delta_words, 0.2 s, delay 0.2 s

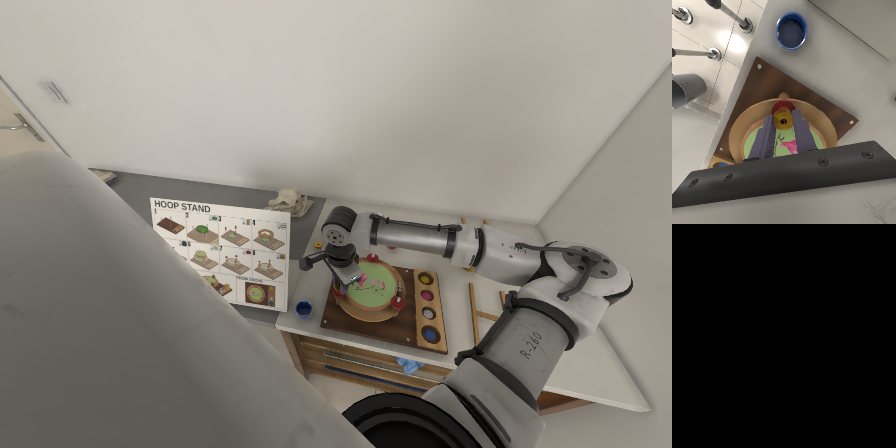R 12 540 336, 1 100 0, -53 0 85, 24. Base. Camera 647, 0 68 73, 100 0 0

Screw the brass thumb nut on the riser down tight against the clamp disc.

R left 1 away 1 tipaway 1 cw 53 close 24 B500500500
